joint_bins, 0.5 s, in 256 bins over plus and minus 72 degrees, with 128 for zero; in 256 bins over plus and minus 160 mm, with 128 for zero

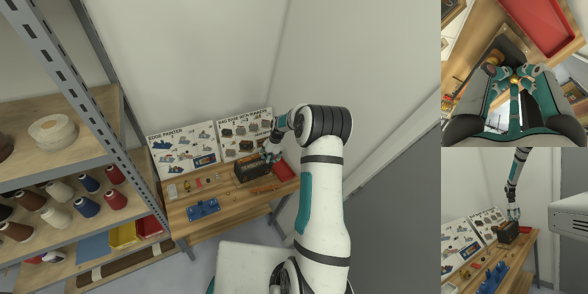R joints 1 49 86 0 45 162, 666 -7 167, 0 0 -100, -95 -30 0, 25, tips 0 -20 146, 20 -6 146, 12 17 147, -13 17 147, -19 -6 147. Torso joints 829. Base. Camera 22 196 953, 66 8 -75, 12 -99 0

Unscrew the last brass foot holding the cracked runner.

128 128 128 128 128 133 33 128 130 129 126 128 129 127 125 128 130 126 128 130 129 128 128 128 128 128
